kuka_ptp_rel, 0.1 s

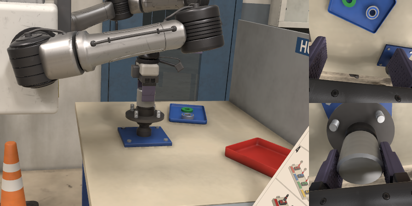R joints 105 13 -100 119 99 -77 104, 356 27 145, 0 0 -100, 0 -100 0, 56. L joints 109 42 -97 87 104 -97 45, 574 252 263, 0 0 -100, 0 -100 0, 94. Torso joints 288. Base. Camera 89 -1163 471, 23 93 -28, 97 -23 6

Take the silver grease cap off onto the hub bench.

R: PTP_REL {A1 1.66, A2 0.24, A3 0.93, A4 -0.41, A5 2.16, A6 -0.58, A7 -0.78}
R: GRIP(46.6)
L: PTP_REL {A1 -0.14, A2 0.00, A3 0.20, A4 3.61, A5 0.24, A6 0.78, A7 3.56}
L: GRIP(54.0)
